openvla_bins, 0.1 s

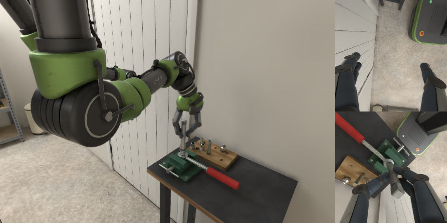R 60 75 662, -12 92 36, -99 -8 -14, 2, tips 0 -11 145, 12 12 147, -12 5 145. L -249 55 965, -2 92 40, -61 31 -73, 126, tips 0 75 145, 12 -74 147, -12 -74 147. Base. Camera 485, 1 -92 -40

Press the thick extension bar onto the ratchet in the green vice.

128 129 128 128 128 128 0 128 128 128 128 128 128 128 128 128 128 128 128 128 128 128 255 128 128 128 128 128 128 128 128 128 128 128 128
